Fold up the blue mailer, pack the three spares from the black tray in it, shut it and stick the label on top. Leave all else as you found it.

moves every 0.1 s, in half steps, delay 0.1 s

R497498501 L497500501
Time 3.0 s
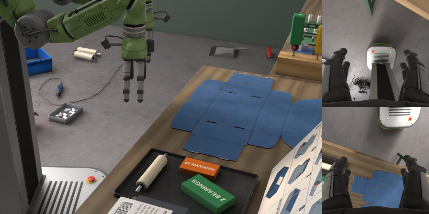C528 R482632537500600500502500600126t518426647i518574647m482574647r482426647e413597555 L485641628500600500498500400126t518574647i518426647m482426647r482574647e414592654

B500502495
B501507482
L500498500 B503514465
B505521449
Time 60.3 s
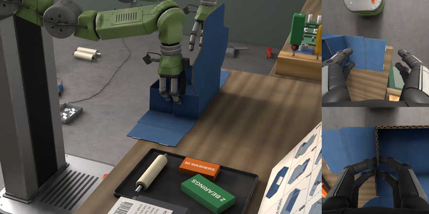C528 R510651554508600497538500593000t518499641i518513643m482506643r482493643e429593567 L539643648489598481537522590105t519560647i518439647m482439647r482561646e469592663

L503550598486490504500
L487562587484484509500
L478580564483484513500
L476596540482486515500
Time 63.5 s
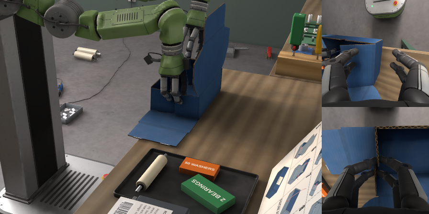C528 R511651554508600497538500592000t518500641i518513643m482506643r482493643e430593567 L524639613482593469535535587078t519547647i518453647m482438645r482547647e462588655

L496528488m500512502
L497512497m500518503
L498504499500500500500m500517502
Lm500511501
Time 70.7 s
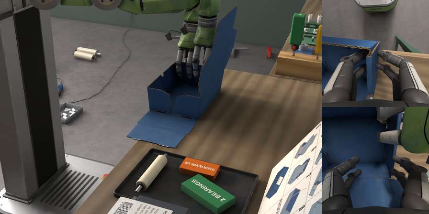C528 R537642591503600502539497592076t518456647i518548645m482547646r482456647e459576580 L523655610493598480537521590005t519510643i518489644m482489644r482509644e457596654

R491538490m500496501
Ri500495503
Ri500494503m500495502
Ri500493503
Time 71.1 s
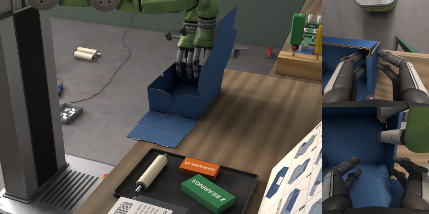C528 R537642591504600504539494592076t518456647i518548645m482547646r482456647e459577579 L523655610493598480537521590005t519510643i518489644m482489644r482509644e457596654

Rm500494502 Lt500495498m500517491r500487494
Ri500492503 Lt500496498i500510495m500514492r500489495
R489542490m500493501 L497506501t500498500i500507497m500512494r500492497
R487548489i500491503 L497508501t500499500i500505498m500509495r500494498
Rm500493501 Lt500500501i500504498m500508496r500496498
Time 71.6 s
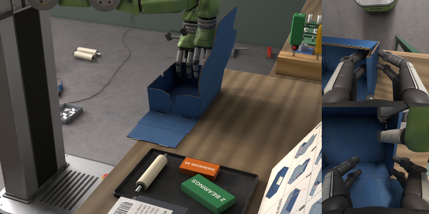C528 R537642591505600505538493592075t518456647i518547646m482546646r482456647e459577579 L523655610493598480537521590005t519511644i518489644m482489644r482509644e457596654

R487548489i500490503m500492501 Lt500501501i500503499m500507497r500497499
Ri500489503 Li500502499
Li500501500r500498500
Ri500488504m500491502 Lm500506497
Li500501500r500498500
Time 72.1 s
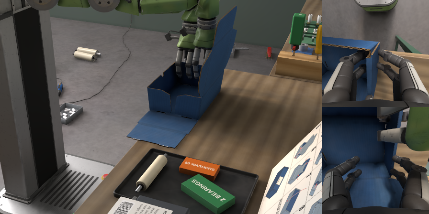C528 R537642591505600506538492592075t518456647i518547646m482546646r482456647e458577579 L523655610493598480537521590008t519512645i518488644m482488644r482510644e457596654

Ri500487503m500490501 Lm500505498r500498500
Ri500487503 Lt500501500
L502506501
Ri500487503m500490500
R487544489t500495500i500491503m500495500r500496500 Lm500502500
R489526494t500490500i500498504m500501501r500490500 Lt500516505i500485505m500486505r500514505
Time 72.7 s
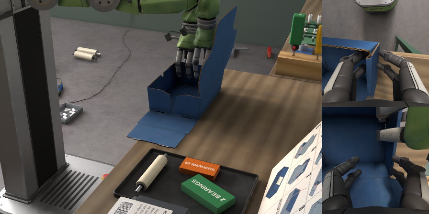C528 R537642591505600507539492592074t518456647i518546647m482545647r482456647e459577579 L522655610493598480537521590009t519513645i518488644m482488644r482511644e457596654

R491506497t500485500i500505504m500509501r500485500 Lt500543506i500457507m500457507r500544507
R493486502t500483500i500514503m500517501r500482500 Lt500554502i500442502m500447503r500560502
R491472495t500482500i500522500m500525499r500482500 Lt500541497i500452497m500447495r500550497
R474472464t500487500i500525496m500523497r500484499e482504490 Lt500524495m500461489
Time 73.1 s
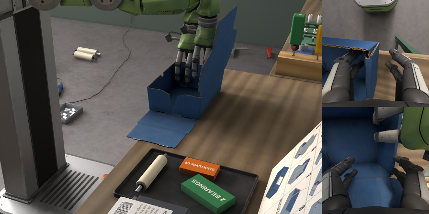C528 R537640591502600503540496592096t518441647i518553650m482554648r482442647e459576580 L523656610492598480537521590082t519551652i518453652m482453652r482546652e457597654

R457478428t500490499i500515496m500513498e463520471 Lm500474490
R446490410499500502500t500496499i500506497m500504499 Lm500495498
R445494407i500500499r500499500 L497490497i500499499m500507503r500501499
R441498412m500499500 L503456499504502499500t500499500m500511505
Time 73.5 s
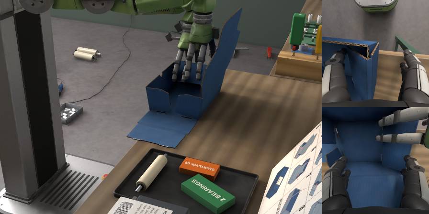C528 R531636579502600500540499592126t518426646i518575647m482575646r482426646e452578575 L523656611492598480537521590126t519574647i518426647m482414642r482574647e457596654

R437500417 L509418503507504498500t500499500m500508503
R436508421 L518402515i500501500
R438522428 L526412530
R451550445 L544438551497500501500
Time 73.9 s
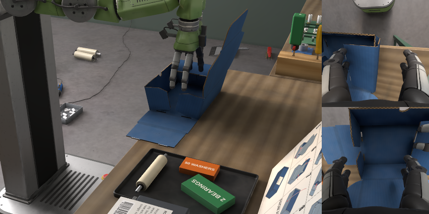C528 R518636561501600501540499592126t518426646i518574646m482574646r482426646e441582568 L525642612493598483539518590126t519574647i518425646m482426647r482574646e459590653

R465578465 L557466568495500502500
R480596483 L567486578495500502500
R491596495 L570496579495500502500
R496572501 L571500577495500502500
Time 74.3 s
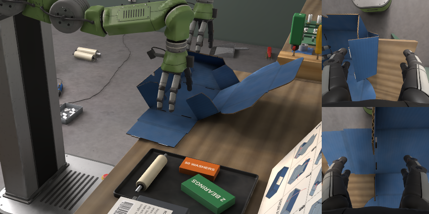C528 R511651553500600501540499592126t518426646i518574646m482574646r482426646e435590566 L536633624492598480539521590126t519574647i518426646m482426647r482574646e467585656

R496548501 L574498569496500501500
R497534501 L583498554497500501500
R497530501 L590498533498500499500
R496526501t500501501 L598498504500500500500
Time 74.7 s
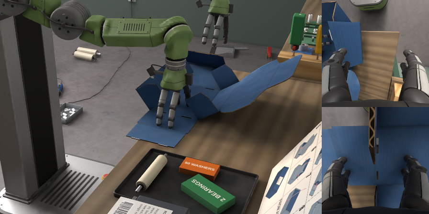C528 R511662553501600500540500592126t519425646i518574646m482574646r482425646e434594566 L552633639489597477538526589126t519574647i518426646m482426647r482574646e482581660

R496526499501500503500r500501501 L599502475
L592500447502500501500
Rt499502502i500499501m500500501r500502502 L571500429502500501500
Rt499503502 L523498415504500501500
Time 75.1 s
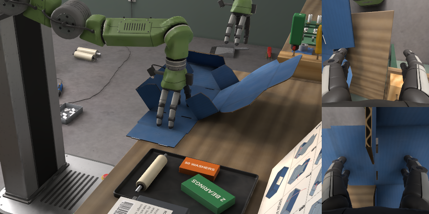C528 R511662553500600500540500592126t519425646i518575646m482574646r482425646e435594566 L571633636487596476538527588126t519574647i518426646m482426647r482574646e503571658

Rr500503501 L478500414504500501500
L450502447
R494528500t498503501m500499500 L443500489499500497500e437552504
Rt498503501r500503501e498512499 L444502510498500495500e433552515
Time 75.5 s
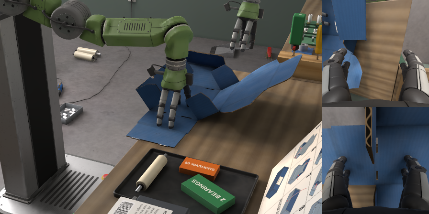C528 R511662553501600500540500592126t519425647i518575646m482575647r482425646e435594566 L570633622486597478538526589126t519574647i518426646m482426647r482574646e504569651

Ri500498501 L446504511498500495500
Rt498504501 L442502502
L437504491499498497500
L431508481498498495500
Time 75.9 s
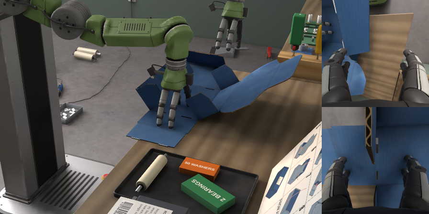C528 R511662553500600500540500592126t519425646i518575646m482575646r482425646e435594566 L558633624489597477539526589126t519574647i518426646m482426647r482574646e490578653

Ri500497501m500498501r500504501 L425512472496500494500
Rt498505502 L433514462494500492500
L448514453493498489500
Rm500497501r500504502 L478514440493498485500
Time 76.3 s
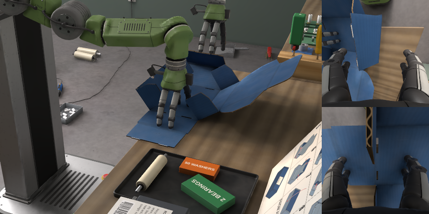C528 R511662553500600500540500592126t518425646i518575646m482575646r482425646e435594566 L544634619495596474539526588126t519574647i518426646m482426647r482574646e473586654

L507512435493498483500
Ri500496502 L530508443493498485500
Rt499506502 L540504457495498490500
L542502470498500495500
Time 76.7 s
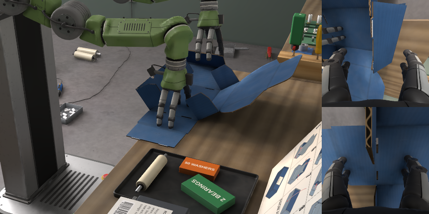C528 R511662553500600500540500592126t518425646i518575646m482575646r482425646e435594566 L543636607507595469540526588126t519574647i518426646m482426647r482574646e468590652

L537502479
Ri500495502m500496502 L521502488
Rt499506503 L500500500499500502500
Rt499507503r500505502 L469496523503500510500
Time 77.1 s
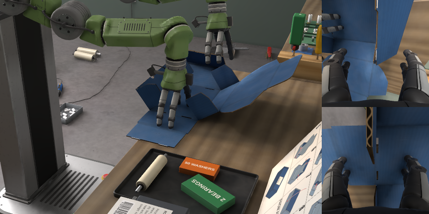C528 R511662553500600500540500592126t518425646i518575646m482575646r482425646e435594566 L550637603509594468541526587126t519574647i518426646m482426647r482574646e474589649

L445490545509502518500
Ri500494502 L440486558512504525500
L453486558512504527500
L476492538508504520500
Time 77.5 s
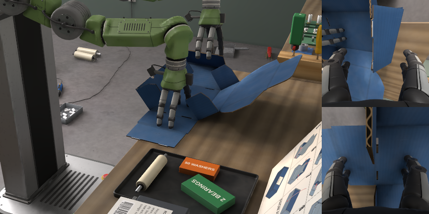C528 R511662553501600500540500592126t518425646i518575646m482575646r482426646e435594566 L540635611498596472539526588126t519574647i518426646m482426647r482574646e470587652

L493498515
Rt499508502m500495501
L501500498502500501500
Ri500493503m500495502
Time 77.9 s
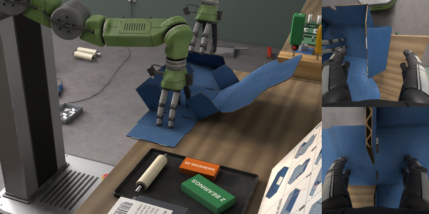C528 R511662553500600500540500592126t518425646i518575646m482575646r482426646e435594566 L537634616490596475539526588126t519574647i518426646m482426647r482574646e470584653

R496522501t499508501i500493501m500494501r500506501
R496508501t500511501i500489501m500489501r500510501
R496492501t500514501i500486501m500486501r500513501 L503496497503500499500
R496474499t500513501i500486501m500486501r500513501 L503476497510500495500
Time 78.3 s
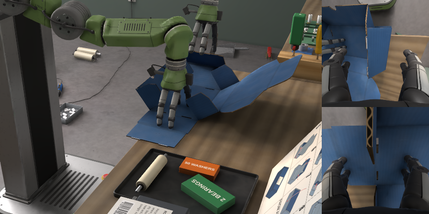C528 R511662553500600500540500592126t518428646i518573646m482573646r482427646e435594566 L537634616490597476539526589126t519574647i518426646m482426647r482574646e470584653

R495460496t500509500i500487500m500487500r500512500 L501458496515500493500
R494454492502500501500t500505500i500488500m500488500r500511500 L493452485520502490500
R493456489t500504500i500488500m500488500r500511500 L487460470520502490500
R494460485501502503500t500504500i500488500m500488500r500511500 L481476451515502493500
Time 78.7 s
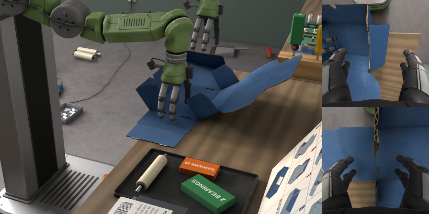C528 R510655552500600501540500592098t518442647i518556647m482555647r482443647e434592566 L538627615494599486540515590126t519574647i518426646m482426647r482574646e470581651

R497462484501502504500t500506500i500488500m500488500r500511500 L476490441512500496500
R499462483502500505500t500508500i500489500m500489500r500511500 L471498435510500497500
R499460483502500505500t500509500i500495500m500495500r500504500 L471502435508500496500
R501460484t500510500i500496500m500496500r500505500 L470508439505500498500
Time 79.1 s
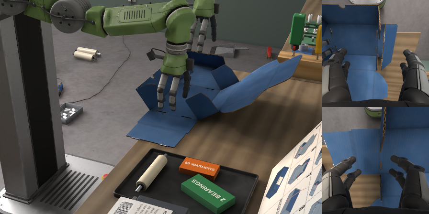C528 R510647548497600502540500591077t518449647i518542647m482541647r482456647e436588564 L534624603498600496541505591126t519574647i518426646m482426647r482574646e469578644

R505460487502502505500t500509500r500504500 L471514442505500498500
R508460488502500507500t500502500i500491499m500491499r500509499 L474524445
R515462488504500508500t500513498i500476495m500477495r500525495 L478540452
R519464487504500508500t500501500i500499500m500499500r500501500 L484554467500500500500e499530483
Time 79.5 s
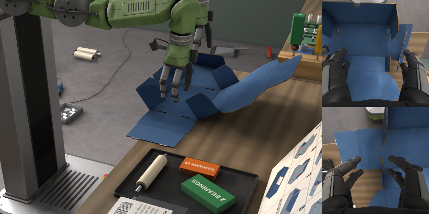C528 R511639545494600503541500591062t518459647i518537646m482537646r482462647e440582562 L528627591500600500541500591126t519574647i518426646m482426647r482574646e468578638

R522466491503500510500t500502500i500507501m500507501r500494501 L491560478501500498500e498534489
R527470494504500508500 L493564489503500499500
R532476500502500505500 L495564496503500499500
R536490506501500504500 L496566499503500497500
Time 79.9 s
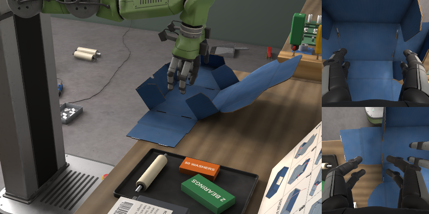C528 R516632543488599506541500591057t518463646i518535646m482535646r482465647e449575559 L526639585500600502541498591126t519574647i518426646m482426647r482574646e468584635

R539498511 L498566499
R538504513m500501500 L499568502503500497500
R533504513501500498500 L499564502
R520502509 L497552501
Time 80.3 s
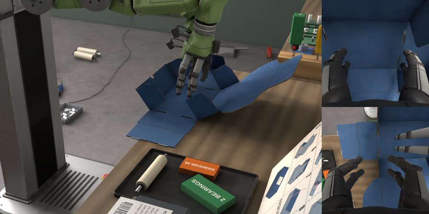C528 R524631545485599506541500591059t518463646i518537646m482537646r482463647e458570558 L526653585502600504541496591126t519574647i518426646m482426647r482574646e468589635

R505500504 L497538501496500501500
L497532501
L497532503496500501500
L496530505i500501501
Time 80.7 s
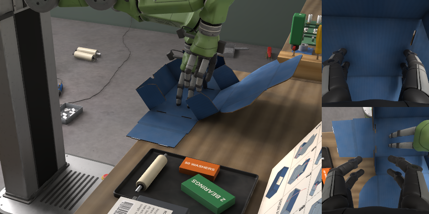C528 R527632546486599507541500591059t518463646i518537646m482537646r482463647e460570559 L526661585501600502541498591126t519574647i518425646m482425646r482574646e468592635

Li500502501
Li500502502
L494528504
Li500503502r500499501
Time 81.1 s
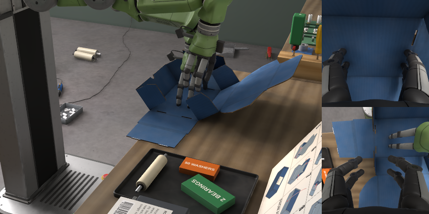C528 R526632546486599507541500591059t518463646i518537646m482537646r482463647e460570559 L527662585501600500541500591126t519575646i518425646m482425646r482575646e468593635

hold
Lt499499500
R502498501
Li500504501m500502501
Lr500498501
